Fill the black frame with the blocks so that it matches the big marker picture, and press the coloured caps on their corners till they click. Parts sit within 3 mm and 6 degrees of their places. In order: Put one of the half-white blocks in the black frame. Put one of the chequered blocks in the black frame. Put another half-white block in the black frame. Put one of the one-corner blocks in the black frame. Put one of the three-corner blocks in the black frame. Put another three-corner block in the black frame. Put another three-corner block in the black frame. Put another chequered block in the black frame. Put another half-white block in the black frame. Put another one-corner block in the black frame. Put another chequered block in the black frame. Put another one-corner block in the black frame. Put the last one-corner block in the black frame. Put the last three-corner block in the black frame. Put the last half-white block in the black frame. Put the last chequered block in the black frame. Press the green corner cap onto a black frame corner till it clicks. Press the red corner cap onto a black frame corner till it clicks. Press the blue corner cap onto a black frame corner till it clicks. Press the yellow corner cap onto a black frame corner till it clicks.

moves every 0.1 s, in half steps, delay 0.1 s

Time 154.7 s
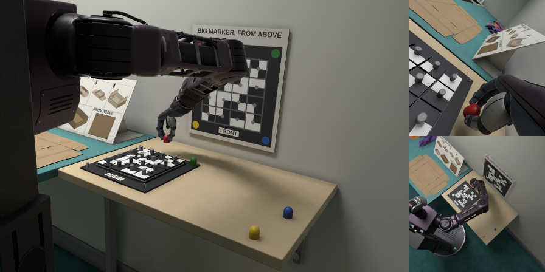C516 R466586531500600499422501563015t513525604i520553605m506553606r492535549l482534545e508516460

R403508542m500494498r500501498l500501499e430502557
R413518536e433512547
R440526524e449520532
R470528511
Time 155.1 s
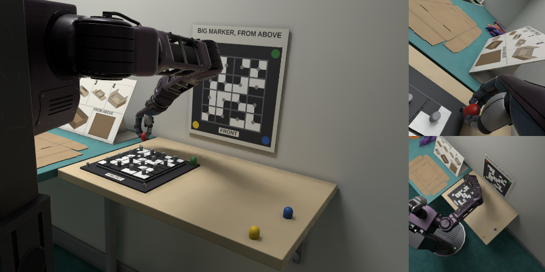C516 R447588539500600499422501562015t513525605i520553605m506553606r492536547l482535543e494517471

R491518504
hold
hold
hold
R499502498t501515495i499494498m499491496
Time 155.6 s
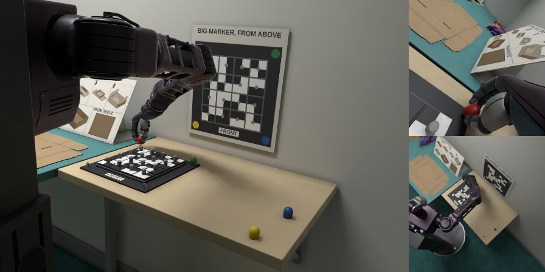C516 R445592540500600500422500563015t513525605i520552605m506553606r492536547l482535543e490520473

R499506498t502523491i498490497m499488494
R499510498500500498500m499487494
R499514498t502523491i498490497
R499516498
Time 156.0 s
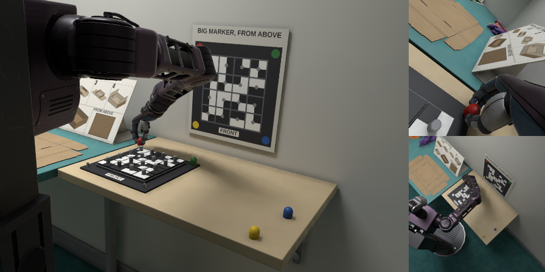C516 R446593540501600500422501563013t513526604i520552605m505553605r492536547l482535543e490521473

R498518500
R498516500
R496514499
R499514498
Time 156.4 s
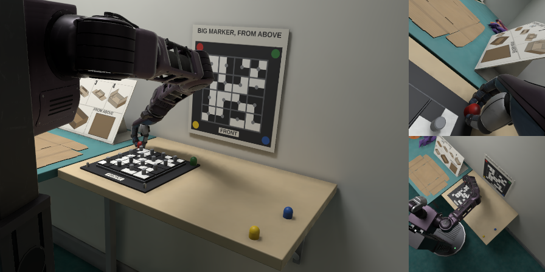C516 R446597540501600500422501563013t513526604i520552605m505552605r492536547l482535543e489524473

R499516498
hold
hold
R498502500
R498492500
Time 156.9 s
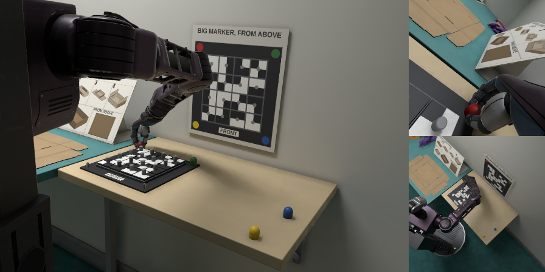C516 R445597540500600500422500563013t513526604i520551605m505552605r492536547l482535543e489525473

R498492500
Rt501520493i499493498m499489496l500500499
Rt501522492i499491497m499488495
R499494498t502523491m500488494
hold
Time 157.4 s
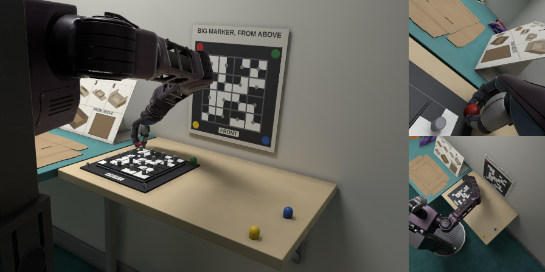C516 R446597540501600500422501563013t513526604i520552605m504552605r492536547l481535543e489524473

Rt501523491
Rt501518494i498493498m499490496
R496496499t500506499i499498500m499496499
R498498500t500499500i500501500m499501500
Rt500497500i501503500m500503500
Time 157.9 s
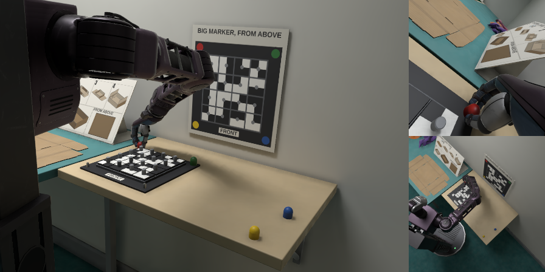C516 R446596540501600500422501563014t513525605i520552605m505552605r492536547l481535542e490524473

R499496498t500496500i501505500m500505500
Rt500491499i500511499m500510499r500498502l500499503
R499494498t499493500i499508500m500507500r500497503l500499502
R501478496t499496500i499505500r500499504l501498505
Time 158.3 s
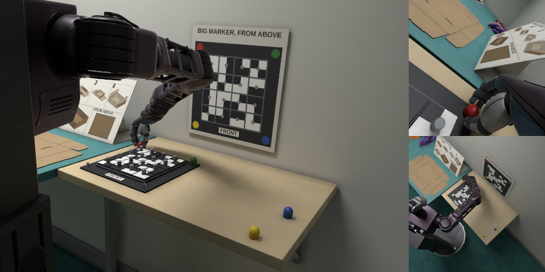C516 R446596540501600500422501563028t513518605i521560605m505560605r492535548l481535544e490523473

R509458488r500500503l500499502
R532450465r500500502l501498503e549450477
R559456438r500500502l501499502e573446456
R575470422500502500500l501499502
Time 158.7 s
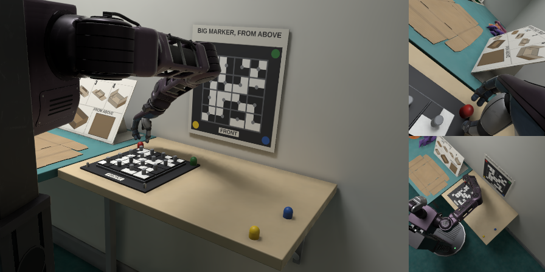C516 R448589537501600500422501563033t512516605i520562605m505562605r492534551l482533547e495517470

R581486417r500500502
R581496415498502501500l500500501
R581500415498502501500r500500502e570494417
R581500415e566494409
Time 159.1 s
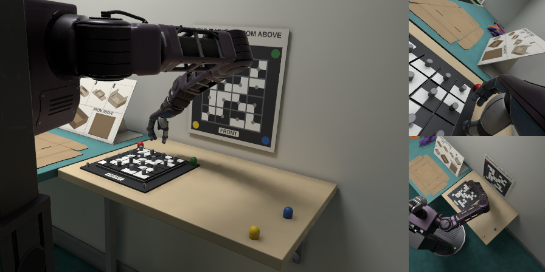C516 R465585521501600500423500564033t512516605i520562605m505562605r492534554l482532549e512511456

R581500415500502500500l500501501e559498404
R584502414e552504402
R581500415
R581500417498502500500
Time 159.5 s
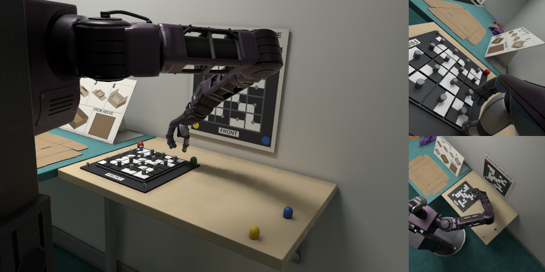C516 R482585503500600501424500565033t512516605i520562605m505562605r492534555l482533550e524510436

R583500416
R581500417
R581500415498502500500
R581500415
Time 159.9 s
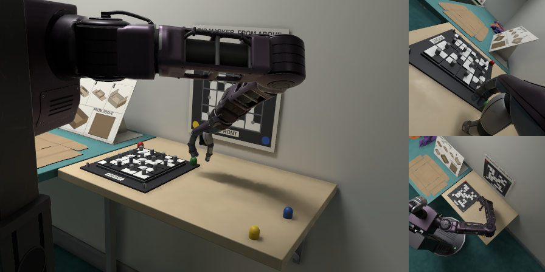C516 R499585486500600501424500566033t512516605i520562605m505562605r492534555l482533550e530512415

R581500417
R583500418500502500500
R583498418
R583500418498502500500
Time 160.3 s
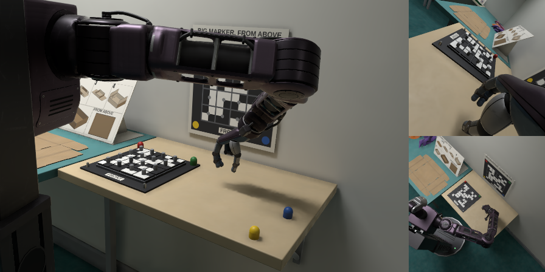C516 R517585469500600501425499567033t512516605i520562605m505562605r492534555l482533550e529513396

R580500419
R580500419498502500500e486506455
R581502417e488506464
R580506421498502500500e491506477
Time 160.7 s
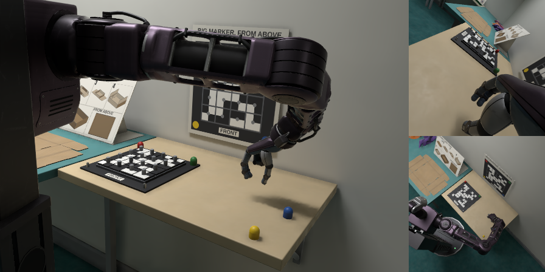C516 R534585452500600500426500567033t512516605i520562605m505562605r492534555l482533550e527513384

R572512427
R550522451
R527528474499502498500
R510520492
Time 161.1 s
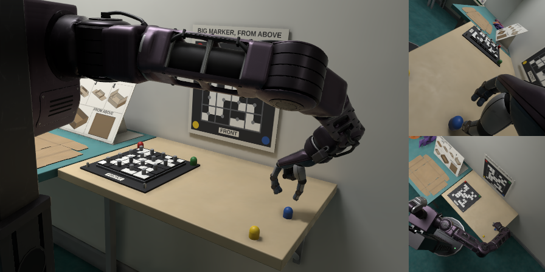C516 R548588437499600500427499568033t512516605i520562605m505562605r492534555l482533550e526514381

hold
R498500501500500500500
hold
hold
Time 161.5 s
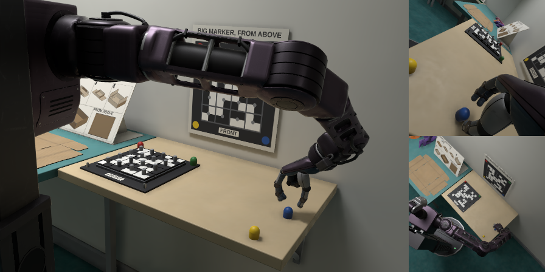C516 R550591436500600500427500569033t512516605i520562605m505562605r492534555l482533550e527515383

hold
hold
R495498503
hold
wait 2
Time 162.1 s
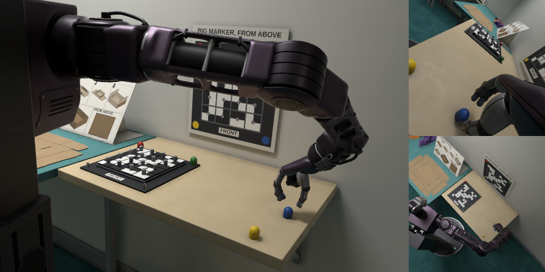C516 R550591436500600500427500569033t512516605i520562605m505562605r492534555l482533550e527515383

R496518501t500501500i500499500m501499500
R496536501t500502500
R496538501t500506499i500498500m500497499l500500499
R498526501t500503500i500497500m500498500l500499500
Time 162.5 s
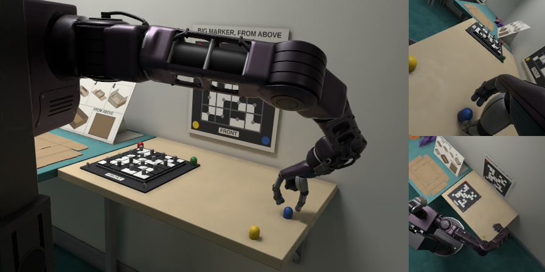C516 R549594436500600500427500569032t512517605i520562605m505561605r492534555l482533550e527515385

R498512501t500505499i500498500m500498499l500500499
Rt500499500i500501500m500501500l500500501
Rt500499500i500499500m500499500
Rt500503500i500495500m500496500
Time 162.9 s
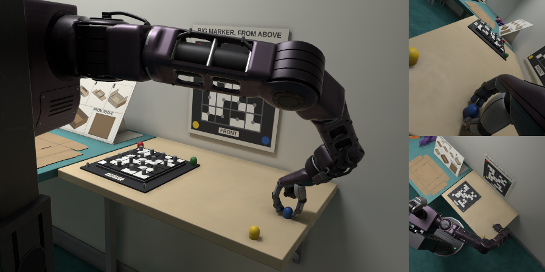C516 R549598436500600500427500569026t513521604i520560605m505560605r492534555l482533550e528515388

Ri500495500m500496500
Rt500504500i500495500m500496500
Rt500504500i500495500m500496500
Ri500495500m500496500
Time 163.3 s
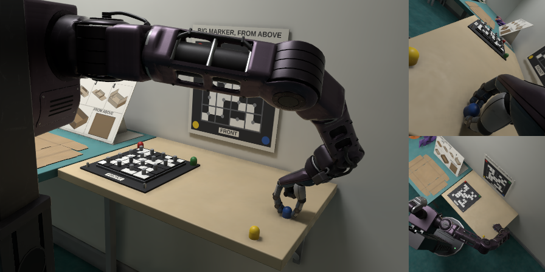C516 R549598436500600500427500569019t513524604i520555605m505555605r492534555l482533550e528515388

Rt500499500i500500499m500496500
Rt500501500i500498500m499500500
Rt501506498i499496499m500499499l500500499
Rt501510498i499495499m500498499r500500497l501500498
Rt501506498i499497499m500499499
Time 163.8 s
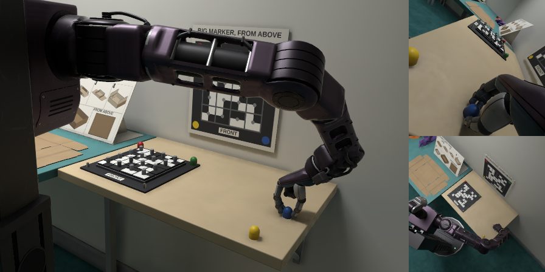C516 R549598436500600500427500569017t512524605i520553606m505553605r492534555l482533550e528515388

R498496501t500505499i499496499m500498500l501500498
R494480500500496500500t500506499m500498499r500500498l500500498
R487462503500492500500r499500498l500500498
R458448510500482500500l500500498
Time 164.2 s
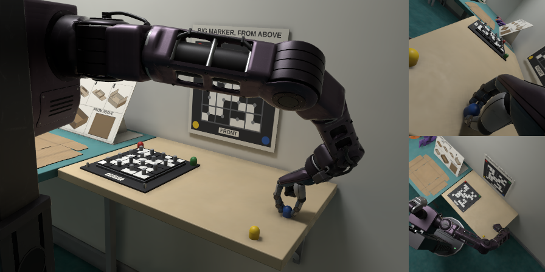C516 R549597436500600500427500568015t512525604i520553606m505553605r492534552l483533548e528515387

R429444521500472500500t501507498r500501498
R406458528500466500500i500495498m500497499l500501498
R397478532500466500500t501508498r500501498
R390490534500466502500i499494498m500496499
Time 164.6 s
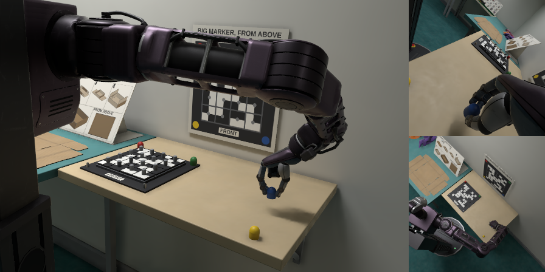C516 R536587440501600500416500554015t512525604i520553606m505553605r492535550l482533546e526514380

R388496534500466502500r500501498l500501499
R389500532500466502500l500501499
R389500532500464502500
R388500534500464502500
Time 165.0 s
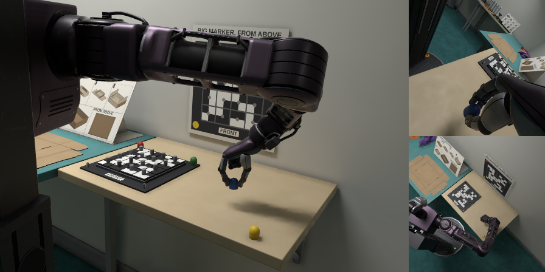C516 R514586447501600500405501532015t512525604i520553605m505552605r492536548l482535544e527513383

R390500534500466502500
R388498534500466500500
R391498532502466500500
R389500532501466502500t502509498i499495499m500497499l500500499e503502602
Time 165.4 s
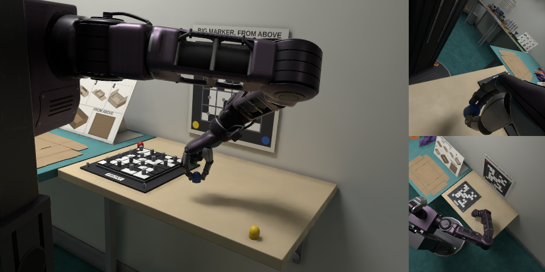C516 R492586453501600500400501508015t512525604i520552605m505552605r492536548l482535544e530514397

R391502532500466502500e496498614
R398508530500466500500
R407518526500470500500
R436526517501478502500
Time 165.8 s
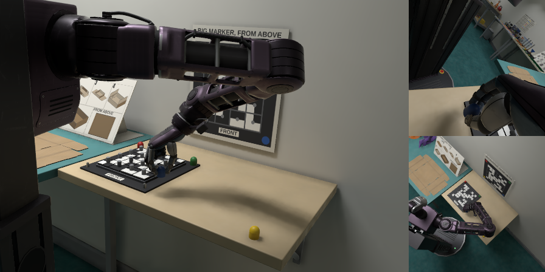C516 R470587460501600500402500483015t513525604i520553606m505553605r492536547l482535543e529514420

R467528510501486502500
R491518502
R496506499500498500500
hold
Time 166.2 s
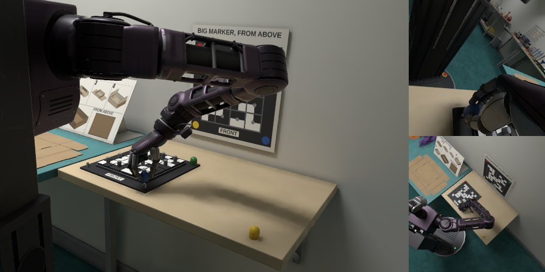C516 R461592463500600500404500472015t513525604i520553606m505553605r492536547l482535543e525518432

hold
hold
R500500500
R500502500t501514496i499491497m500494498
R502506500500500502500t502522492i498487496m499491496
